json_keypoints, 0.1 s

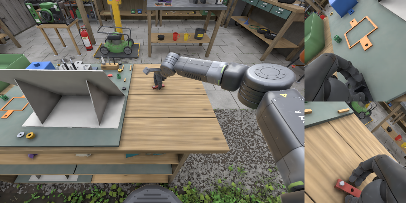R 651 -33 16, 0 0 -100, 97 26 0, 25, tips 15 27 125, 23 67 126, 7 66 125, -10 40 66, -21 40 59. L 335 738 34, 0 0 -100, -100 -3 0, 20, tips 15 -29 124, 24 -65 126, 6 -64 125, -10 -40 66, -21 -39 59. Base. Head 0 45. Camera 100 4 492, 67 0 -75, 0 -100 0
{"right": {"points": [651.3, -32.7, 135.8, 629.4, -38.6, 15.9, 672.7, -27.1, 15.8], "thumb": [14.9, 27.0, 124.7], "index": [23.4, 67.1, 125.9], "middle": [6.6, 66.4, 125.3], "ring": [-10.1, 40.4, 65.7], "little": [-21.1, 39.6, 58.9]}, "left": {"points": [334.9, 738.0, 154.4, 314.6, 737.1, 34.5, 354.7, 738.3, 34.4], "thumb": [14.8, -29.3, 124.4], "index": [23.9, -64.6, 125.7], "middle": [6.4, -64.2, 125.4], "ring": [-9.6, -39.9, 65.9], "little": [-21.5, -39.3, 59.4]}, "base": [0.0, 0.0, 0.000], "head": [0.001, 0.787]}

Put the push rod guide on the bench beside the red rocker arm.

{"right": {"points": [651.4, -32.8, 135.8, 629.4, -38.6, 15.8, 672.8, -27.1, 15.7], "thumb": [14.8, 27.1, 124.7], "index": [23.4, 67.0, 125.9], "middle": [6.6, 66.1, 125.3], "little": [-21.0, 39.1, 59.4]}, "left": {"points": [334.5, 738.5, 152.0, 314.3, 737.7, 32.0, 354.3, 738.9, 31.9], "thumb": [14.8, -29.3, 124.3], "index": [23.6, -64.0, 126.0], "middle": [6.4, -64.7, 124.8], "ring": [-9.7, -40.0, 66.4], "little": [-21.1, -39.4, 59.8]}, "base": [0.0, -0.2, 0.000]}
